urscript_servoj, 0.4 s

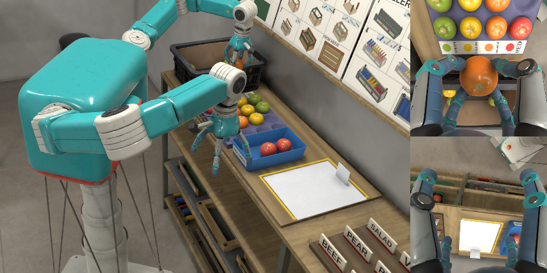R joints 111 57 -84 96 -64 92 151, 450 -177 285, 0 0 -100, 0 100 0, 126, tips 0 -73 123, 72 0 123, 0 72 123, -72 0 123. L joints 70 99 -61 105 -78 99 -75, 373 506 214, -8 11 -99, -16 -98 -9, 47, tips 0 31 122, 31 0 123, 0 -30 123, -30 0 123. Torso joints 456. Base. Camera 606 -1138 1011, -17 80 -57, 97 23 4
servoj([1.9346, 0.9958, -1.4625, 1.6706, -1.1129, 1.6030, 2.6365]) # right
rq_move(0) # right
set_thumb([0.000, -0.073, 0.123]) # right
set_index([0.072, 0.000, 0.123]) # right
set_middle([0.000, 0.072, 0.123]) # right
set_ring([-0.072, 0.000, 0.123]) # right
servoj([1.2282, 1.7362, -1.0569, 1.8307, -1.3678, 1.7257, -1.3152]) # left
rq_move(160) # left
set_thumb([0.000, 0.031, 0.122]) # left
set_index([0.031, 0.000, 0.123]) # left
set_middle([0.000, -0.030, 0.123]) # left
set_ring([-0.030, 0.000, 0.123]) # left
set_torso([0.456])
set_base([0.000, 0.000, 0.0000])

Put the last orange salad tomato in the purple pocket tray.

servoj([1.9340, 0.9969, -1.4626, 1.6721, -1.1130, 1.6025, 2.6367]) # right
servoj([1.3240, 1.4734, -1.0288, 1.8197, -1.3865, 1.8139, -1.0570]) # left
rq_move(189) # left
set_thumb([0.000, 0.023, 0.120]) # left
set_index([0.019, 0.000, 0.119]) # left
set_middle([0.000, -0.017, 0.119]) # left
set_ring([-0.019, 0.000, 0.119]) # left
set_base([0.000, 0.000, 0.0001])
